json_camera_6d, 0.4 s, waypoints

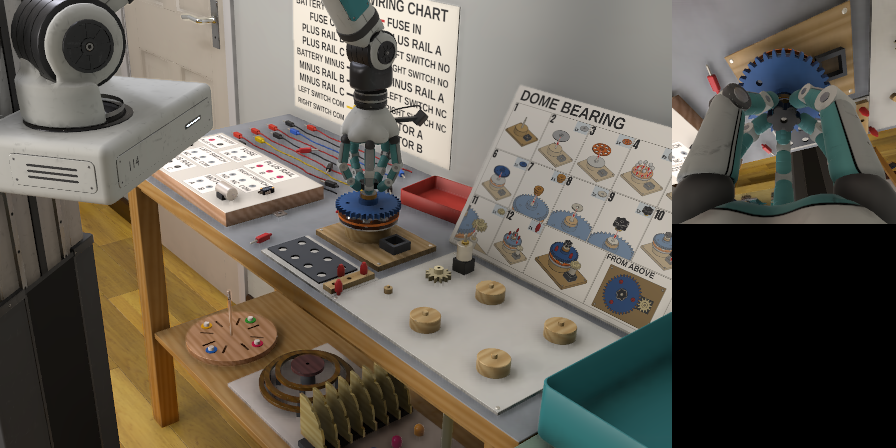R 62 -78 1533, 0 91 42, -62 33 -71, 29, tips 0 -23 147, 22 -7 147, 14 19 146, -13 17 146, -21 -7 146. Base. Camera 682, 0 -91 -42
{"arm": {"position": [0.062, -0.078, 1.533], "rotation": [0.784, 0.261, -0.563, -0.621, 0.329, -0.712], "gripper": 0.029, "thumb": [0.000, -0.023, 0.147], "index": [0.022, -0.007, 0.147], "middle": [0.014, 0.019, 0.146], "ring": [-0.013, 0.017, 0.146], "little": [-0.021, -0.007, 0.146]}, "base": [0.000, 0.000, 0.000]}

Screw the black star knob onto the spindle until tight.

{"arm": {"position": [0.062, -0.079, 1.532], "rotation": [0.888, 0.194, -0.417, -0.460, 0.371, -0.807], "gripper": 0.031, "thumb": [0.000, -0.024, 0.147], "index": [0.024, -0.007, 0.147], "middle": [0.014, 0.020, 0.147], "ring": [-0.013, 0.018, 0.147], "little": [-0.022, -0.007, 0.146]}, "base": [0.000, 0.000, 0.000]}
